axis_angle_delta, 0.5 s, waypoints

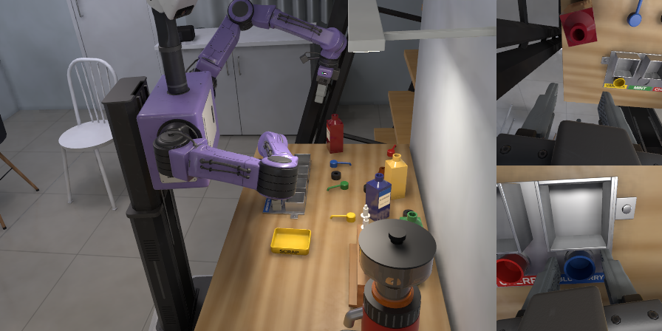R 318 -37 23, 0 0 -100, 0 -100 0, 54. L 496 321 233, -21 6 -98, -25 -97 0, 54. Base. Camera 370 -1279 905, -9 86 -51, 99 5 -10

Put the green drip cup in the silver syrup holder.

right position: 7.8 -8.3 15.6; rotation: 0.03 -0.32 0.95 11.9
left position: 0.0 0.0 0.0
base: 0.0 0.0 0.0
